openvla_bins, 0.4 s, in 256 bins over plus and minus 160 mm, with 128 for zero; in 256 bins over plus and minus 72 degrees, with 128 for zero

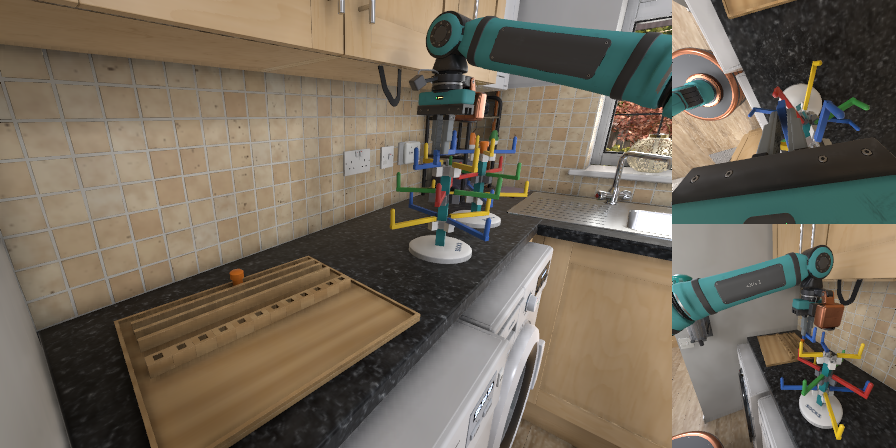R 237 -171 721, -2 96 29, -66 -23 72, 11. Base. Camera 363, -2 -95 -31

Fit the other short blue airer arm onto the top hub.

171 97 175 129 150 132 0 128 128 128
